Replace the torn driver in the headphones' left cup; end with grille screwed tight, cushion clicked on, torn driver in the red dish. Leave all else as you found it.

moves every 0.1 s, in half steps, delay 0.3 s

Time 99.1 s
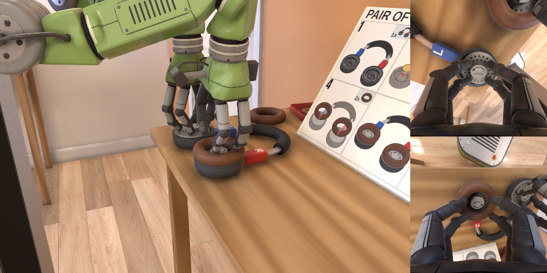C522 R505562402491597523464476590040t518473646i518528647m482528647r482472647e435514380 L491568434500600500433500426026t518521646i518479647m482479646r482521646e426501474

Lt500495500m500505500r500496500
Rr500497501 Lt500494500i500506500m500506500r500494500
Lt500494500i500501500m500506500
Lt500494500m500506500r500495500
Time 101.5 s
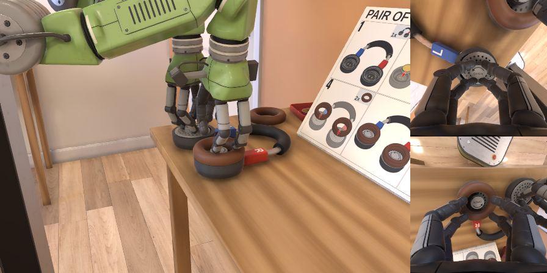C522 R505562402491597523464476590039t518473646i518528647m482528647r482472647e435514380 L491568434500600500433500426008t519511646i518487646m482491646r482508646e426501475

L502508504
L502510500
L500506500
Lt500493497i500509497r500489496
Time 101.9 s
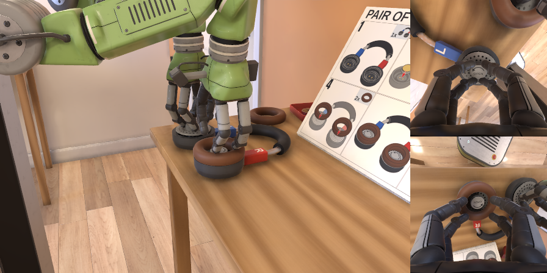C522 R505562402491597523464476590039t518473646i518528647m482528647r482472647e435514380 L491568435500600500433500426010t519512646i518487646m482491646r482509646e425501475

L500506500t500492497i500510496m500512495r500488495
Lt500491496i500511495m500513494r500487494
Re498502500 L500506500500524500500e500518500
L500506500500566500500i500511496
L500506500500598500500m500512495
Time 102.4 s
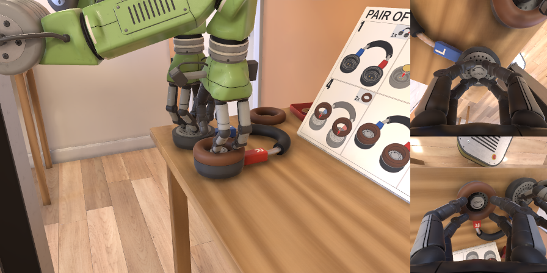C522 R505562402491597523464476590040t518473646i518528647m482528647r482472647e435514380 L491568435500600500433500426009t519512646i518487646m482491646r482509646e426501475

Rt501494502 L500506500502610502500
L500506500502612502500
L500506500500612500500
L498506500500612500500
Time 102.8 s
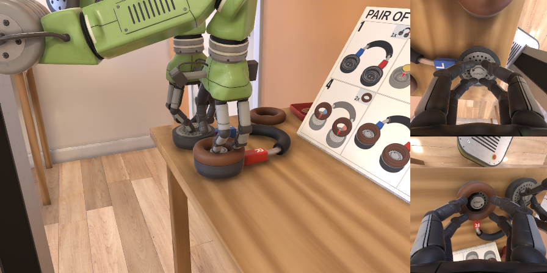C522 R505562402491597523464476590040t518473646i518528647m482528647r482472647e435514380 L491568435501600500405500469009t520511646i518487646m482492646r482509646e425504475

L498506498502612502500
L498506498502610502500
L498506500502610502500
Rt500493502 L498506500502612500500
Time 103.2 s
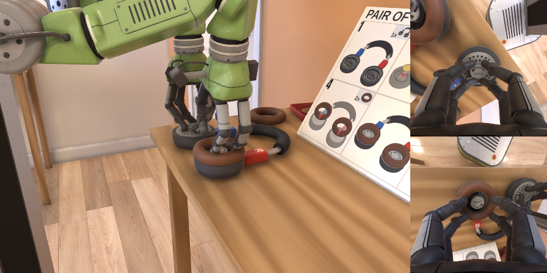C522 R505562402491597523464476590039t519473646i518528647m482528647r482472647e435514380 L492568435501600499413501549009t520511645i518487646m482492646r482508646e425507475

L498506500502612500500
L496506500502612502500
L496506500502612502500
L498506502502612500500
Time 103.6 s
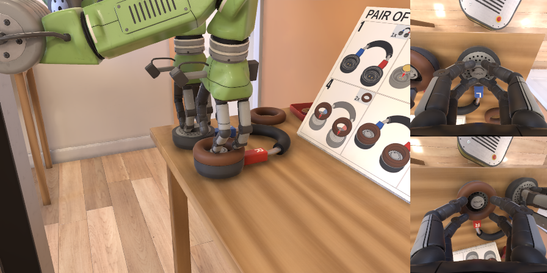C522 R505562402491597523464476590039t519473646i518528647m482528647r482472647e435514380 L492568435501600500486500599009t520511645i518487646m482492646r482509646e426511475

Rt499493502 L498506502502610500500
L498506502502610502500
Rr500497501 L498506502502612502500
L498506504502612500500
